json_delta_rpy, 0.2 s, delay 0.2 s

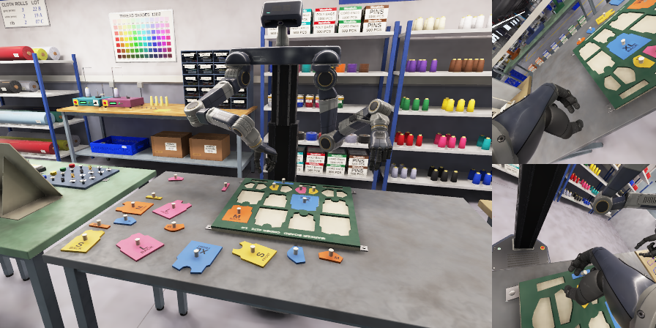R 371 -11 76, -3 -1 -100, -74 67 2, 28, tips 15 25 124, 24 68 126, 6 68 125, -10 41 66, -21 40 59. L 342 420 118, 0 0 -100, -100 0 0, 21, tips 15 -28 125, 23 -65 125, 6 -65 125, -10 -41 66, -21 -39 60. Base. Camera 1535 224 513, -91 -25 -33, -26 97 -1

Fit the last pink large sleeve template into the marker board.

{"right": {"position": {"x": 3.4, "y": -55.3, "z": 0.9}, "rotation": {"roll": 0.3, "pitch": -0.2, "yaw": 0.2}, "grip": 0.21, "thumb": {"thumb_x": 0.1, "thumb_y": -0.3, "thumb_z": -0.2}, "index": {"index_x": 0.8, "index_y": -1.1, "index_z": -0.2}, "middle": {"middle_x": 0.0, "middle_y": -0.8, "middle_z": -0.2}, "ring": {"ring_x": 0.0, "ring_y": 0.0, "ring_z": 1.4}, "little": {"little_x": 0.0, "little_y": 0.0, "little_z": 0.6}}}
